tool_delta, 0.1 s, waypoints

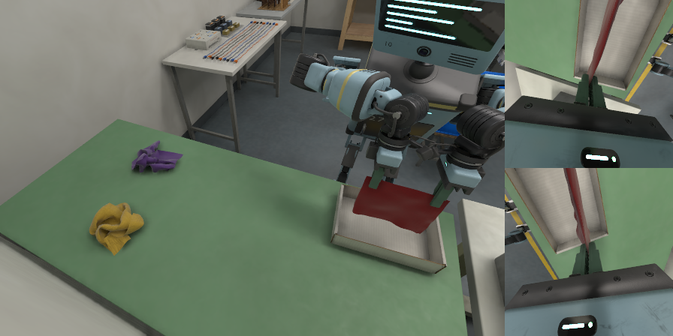R 308 524 414, -9 98 -19, -39 -21 -90, 3. L 442 525 349, -8 98 -19, 39 21 90, 4. Base. Camera 751, -4 73 68, 100 5 0

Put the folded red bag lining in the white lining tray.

R500500501500500500497 L500500500500500500496 B503511501
